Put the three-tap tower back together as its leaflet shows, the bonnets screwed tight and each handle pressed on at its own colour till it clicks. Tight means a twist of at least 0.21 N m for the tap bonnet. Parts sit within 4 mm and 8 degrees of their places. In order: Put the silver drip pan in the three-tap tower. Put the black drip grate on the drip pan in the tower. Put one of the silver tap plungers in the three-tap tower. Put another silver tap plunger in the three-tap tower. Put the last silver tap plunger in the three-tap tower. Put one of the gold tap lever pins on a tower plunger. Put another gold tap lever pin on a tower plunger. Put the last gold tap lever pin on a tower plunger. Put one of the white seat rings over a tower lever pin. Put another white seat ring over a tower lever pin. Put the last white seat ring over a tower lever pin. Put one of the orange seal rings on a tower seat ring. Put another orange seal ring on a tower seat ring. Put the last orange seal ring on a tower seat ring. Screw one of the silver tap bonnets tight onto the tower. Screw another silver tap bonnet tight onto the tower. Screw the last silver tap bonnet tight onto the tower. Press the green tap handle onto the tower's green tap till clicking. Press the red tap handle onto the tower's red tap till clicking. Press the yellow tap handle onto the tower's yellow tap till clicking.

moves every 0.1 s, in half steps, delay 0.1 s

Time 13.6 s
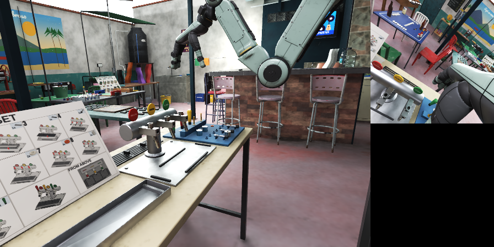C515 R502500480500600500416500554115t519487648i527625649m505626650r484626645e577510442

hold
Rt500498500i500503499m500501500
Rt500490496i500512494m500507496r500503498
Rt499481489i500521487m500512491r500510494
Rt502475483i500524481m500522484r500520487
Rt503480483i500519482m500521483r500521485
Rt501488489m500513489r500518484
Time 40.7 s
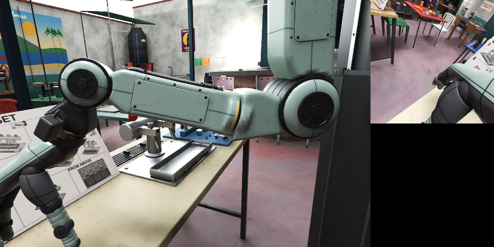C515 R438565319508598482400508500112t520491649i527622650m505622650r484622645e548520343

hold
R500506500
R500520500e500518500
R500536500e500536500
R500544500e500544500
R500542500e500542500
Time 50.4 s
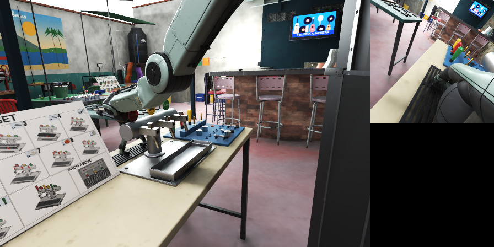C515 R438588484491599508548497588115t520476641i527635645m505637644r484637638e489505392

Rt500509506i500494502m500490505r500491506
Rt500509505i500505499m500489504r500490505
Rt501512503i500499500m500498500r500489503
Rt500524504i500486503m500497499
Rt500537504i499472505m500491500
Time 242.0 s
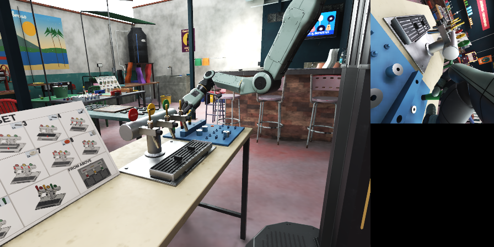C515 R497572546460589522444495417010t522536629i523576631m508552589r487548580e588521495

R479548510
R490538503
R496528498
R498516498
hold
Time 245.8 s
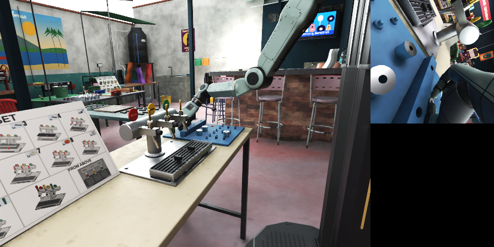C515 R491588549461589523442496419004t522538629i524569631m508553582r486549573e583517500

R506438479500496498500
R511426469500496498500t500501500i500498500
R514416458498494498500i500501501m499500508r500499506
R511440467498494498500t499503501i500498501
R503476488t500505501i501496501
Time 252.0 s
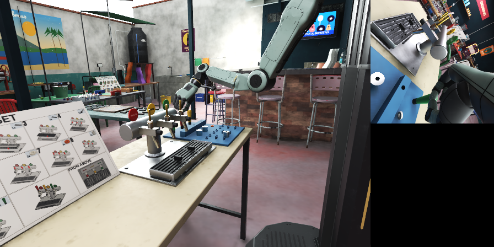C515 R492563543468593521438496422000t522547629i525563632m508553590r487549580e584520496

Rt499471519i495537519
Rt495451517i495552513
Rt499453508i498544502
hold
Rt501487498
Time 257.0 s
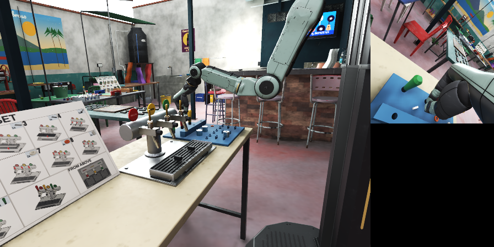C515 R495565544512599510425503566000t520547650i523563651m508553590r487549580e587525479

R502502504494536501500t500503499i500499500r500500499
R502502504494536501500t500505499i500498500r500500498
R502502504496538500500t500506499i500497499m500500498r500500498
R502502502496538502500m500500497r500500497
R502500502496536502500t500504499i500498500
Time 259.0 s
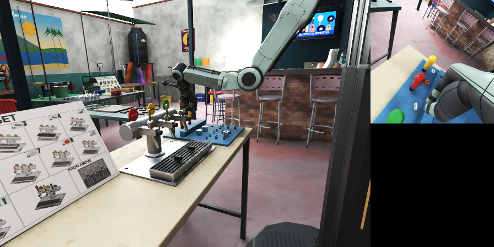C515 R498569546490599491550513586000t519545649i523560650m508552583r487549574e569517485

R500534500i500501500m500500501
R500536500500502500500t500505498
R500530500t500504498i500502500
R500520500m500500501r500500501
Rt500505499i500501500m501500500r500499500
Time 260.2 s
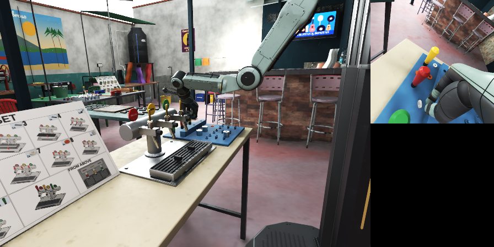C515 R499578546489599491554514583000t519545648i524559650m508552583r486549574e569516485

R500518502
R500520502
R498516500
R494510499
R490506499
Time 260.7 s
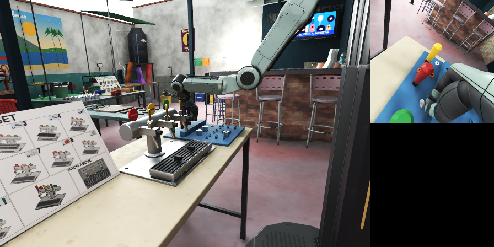C515 R499583547489599491555514583000t519545648i524559650m508552582r486549574e568516486

R488502499i500503500
R488496499502498504500t500504499
R492492497505496508500
R496486496507496511500
R498484498507496513500
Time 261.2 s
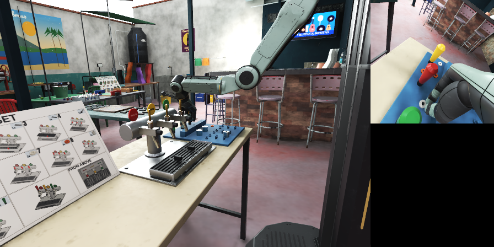C515 R495582546487599492553514584000t519544648i524559650m508552582r486549574e568516485

R498490498505496510500
R500498500
hold
hold
R500506498
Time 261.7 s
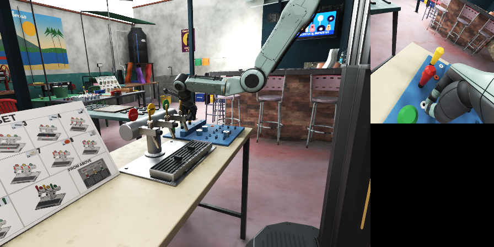C515 R495580546481598495550514586000t519544648i524559650m508552582r486549574e572518483

R498510498502498502500
R496514498502496502500
R498518498502496502500
R498518498
R500514498500500502500i500503500
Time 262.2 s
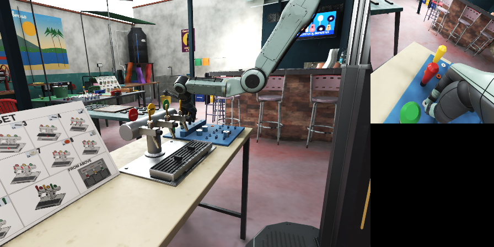C515 R494583546480598496548513587000t519544648i524559650m508552582r486549574e572519482

R498510500500500502500t500503498i500503500
R500508500i500503500
R500504500t500503499
hold
hold
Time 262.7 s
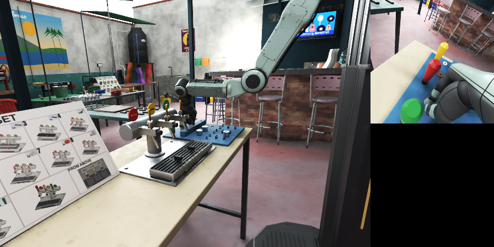C515 R494586546479598496548514587000t519544648i524559649m508552582r486549574e573519482

R498504496i500504501
R493504493
R491504489
R491504489
R491504489
R491504489500498500500
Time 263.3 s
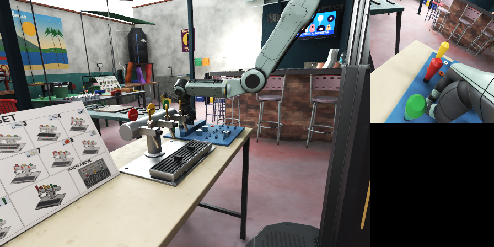C515 R492586544479598497548513587000t519544648i524559649m508552582r486549574e572518482

R489506487
R489506487
R491506489
R493506491
R495506492
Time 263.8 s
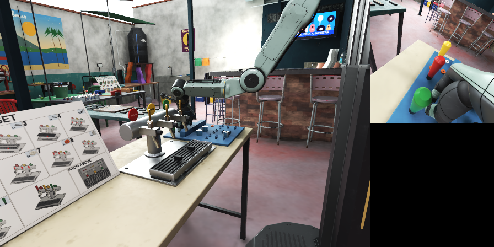C515 R490586541478598497547513587000t519544648i524559649m508552582r486549574e570518481

hold
hold
hold
hold
R500498500498500500500
R500490500
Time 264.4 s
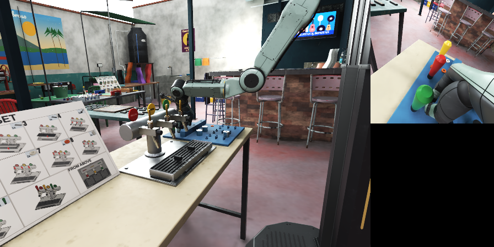C515 R489586541478598497547513587000t519544648i524559649m508552582r486549574e570518481

R500480500
R500472500
R500468500498500500500
R500466500
R500466502
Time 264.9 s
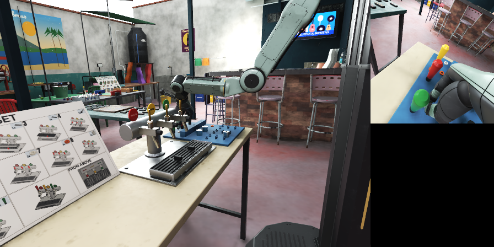C515 R489580540478597496547514587000t519544648i524559650m508552582r486549574e570518481

R500472500
R500484500
hold
hold
Rt500504499
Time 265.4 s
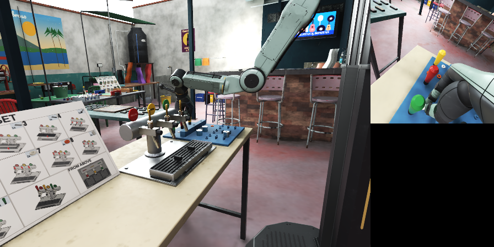C515 R489574541478597495547515587000t519544648i524559650m508552582r486549574e570518481

R502496502
R512482517498502496500
R525466534495504492500
R535460549495506490500
R544464560495506488500
R547484570493508489500
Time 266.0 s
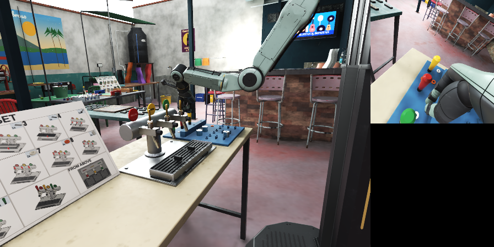C515 R494568547482598494550515585000t519545648i524560650m508552582r486549574e570517485

R544506574493510489500
R537528567495508490500
R526542556497506492500
R517546534499504494500
R510542519
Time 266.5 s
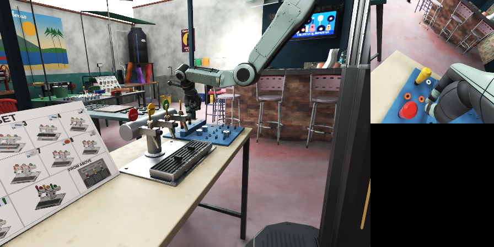C515 R505572565491599488557515581000t519545648i524560650m508552582r486549574e567512495

R505536508
R500526502500500500500
R498514500
hold
hold
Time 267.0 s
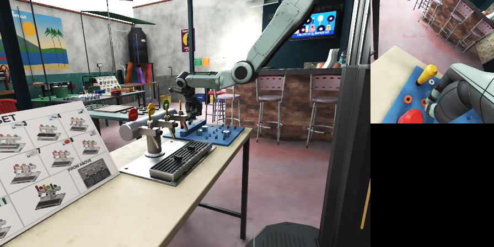C515 R506580568492599488558514580000t519545648i524560650m508552582r486549574e566510497

hold
R502508498
R504516500
R504520502
R504518502502500502500t500503499
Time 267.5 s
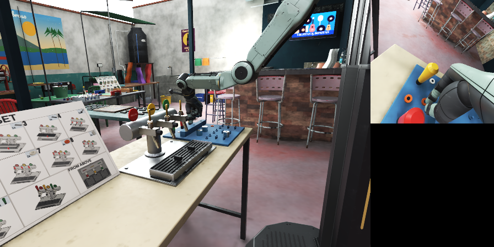C515 R507582568492599488558514580000t519545648i524560650m508552582r486549574e566511497

R502514500
R502512498
R500506500
hold
hold
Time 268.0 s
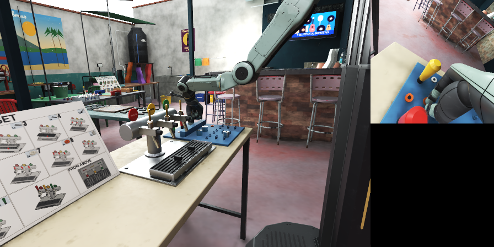C515 R507585568491599489558514580000t519544648i524560650m508552582r486549574e567511497

hold
R500502500
R498504500498500498500
hold
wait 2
R502506500
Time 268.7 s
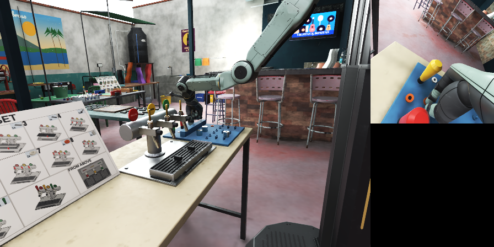C515 R507586568492599488558514580000t519544648i524559650m508552582r486549574e566510498

hold
R502508498500502500500
hold
R500506498500500500500i500505501
Ri500505501
Ri500505501
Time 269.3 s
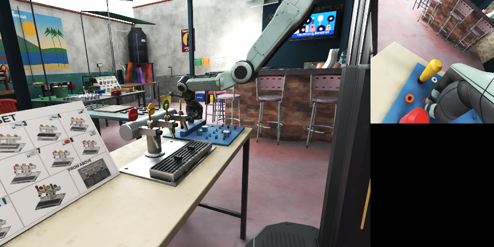C515 R507586568492599489559514580000t519544648i525559649m508552582r486549574e566510498

R500508496
R497508490t500503499
R495508486
R494510484
R494510484500498500500
R494510484
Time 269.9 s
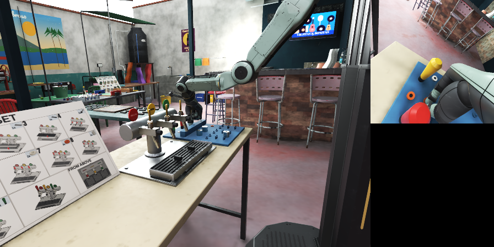C515 R506586566492599489559513580000t519544648i525559649m508552582r486549574e566510497

R492510483
R492510483
R494512484
R497512488
R497512492
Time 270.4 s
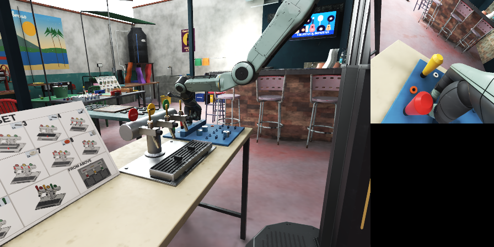C515 R505586563492599490558513580000t519544648i525559649m508552582r486549574e566511495

hold
R500510496
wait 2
R500504496
R500496496496498500500
R500484496
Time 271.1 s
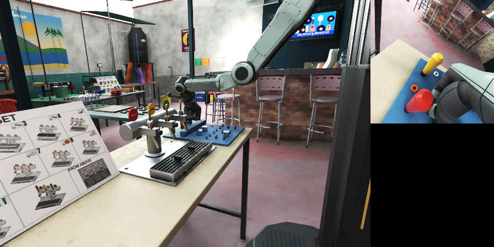C515 R504586562492599490558513580000t519544648i525559649m508552582r486549574e566511495

R500472498
R500466498t500503499
R500464500498500498500
R500468500
R498472500t500503499
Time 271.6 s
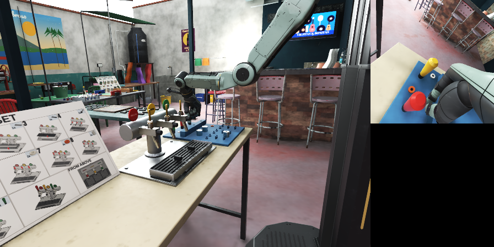C515 R504578561492599488557515581000t519544647i525560650m508552582r486549574e566512494

R500484500
Ri499503500
hold
hold
Rt500499500i500507501
Rt500488503i499519504m500500501
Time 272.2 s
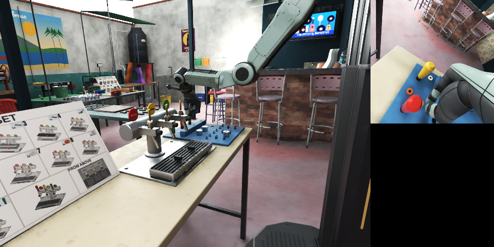C515 R504574562492599487557515581000t518545647i524560650m508552582r486549574e566512494

Rt500470504i497544504m500500503r500500501
Rt500451501i496556499m500500506r500500504
Rt501457497i497548494m500500506r500499505
Rt501475496i499526494r500499505
Rt501487497
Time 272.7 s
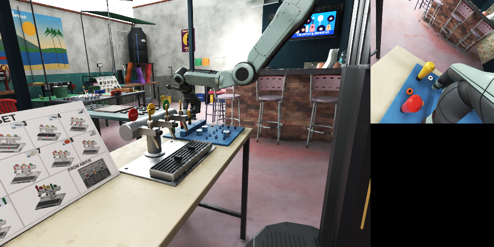C515 R504574562492599487557515580067t518498650i520616651m508552588r487549577e566512494

Rr500500501
Rt500497499
R502496496t500508501i500496501
R501492486502496500500t500513501i499493502
R500490480504494500500t500514501i499491502
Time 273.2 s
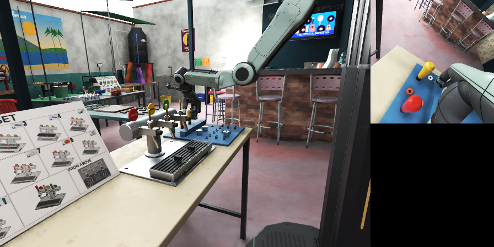C515 R504574561492599487557515580082t519488647i520625648m508552590r487548580e566512494

R502488478502494500500t500512501i500490501
R502488478502492500500t500511500i500489500
R500488478502492500500t500510499i500490500
R497486474504492500500t500510493i500490500
R497486470504490500500t501511484i500490494
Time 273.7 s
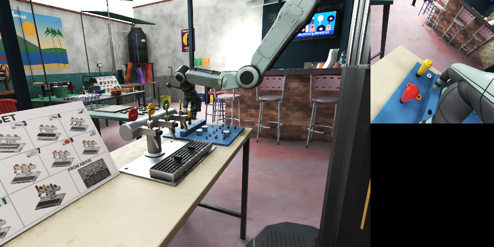C515 R504571556493599489552513585052t520509648i520608650m508552590r487548580e570516489

R495486470504488500500t502510483i500490488
R491484471504488498500t502505488i502491484
R487484471502488500500t501505495i502492487
R483488472502488500500t501507498i502491492
R481490472504488500500t500510499i501491497
